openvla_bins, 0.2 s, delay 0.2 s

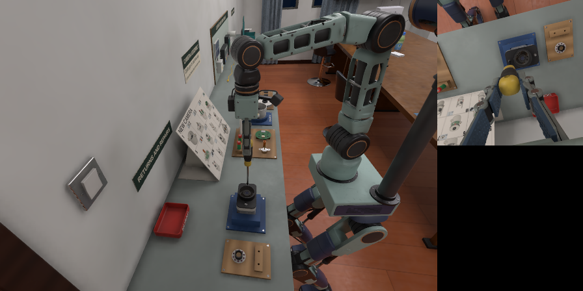R 89 -1 702, 8 79 61, -12 61 -78, 31. Base. Camera 731, -7 -79 -61

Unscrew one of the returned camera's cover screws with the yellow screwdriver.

129 128 128 120 58 75 0 128 128 128
